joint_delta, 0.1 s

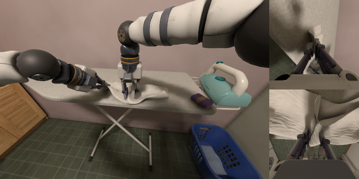R joints 146 -6 60 61 -44 -81 54, 463 44 900, 0 0 -100, 1 -100 0, 29. L joints 143 61 71 126 -111 -55 -35, 498 175 923, 70 -26 -67, 63 -23 74, 3. Torso joints 376. Camera 154 6 1151, 82 6 -57, 7 -100 0

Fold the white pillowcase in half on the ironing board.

R508497503487507485495499 L500500500500500500500497
